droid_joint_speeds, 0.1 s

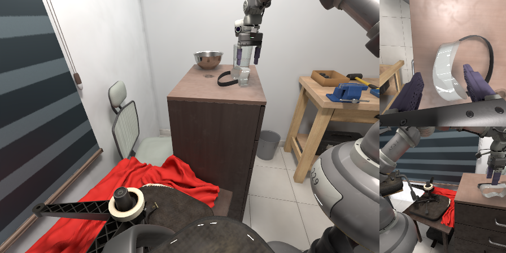R joints 41 48 -31 65 24 73 6, 364 -512 1234, 0 0 -100, 97 24 0, 72. Torso joints 314. Camera 426 416 1434, 21 -82 -53, -97 -22 -4

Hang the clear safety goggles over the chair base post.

[0.18, 0.31, 0.05, -0.47, 0.06, 0.14, 0.02, 0.24, 0.000]
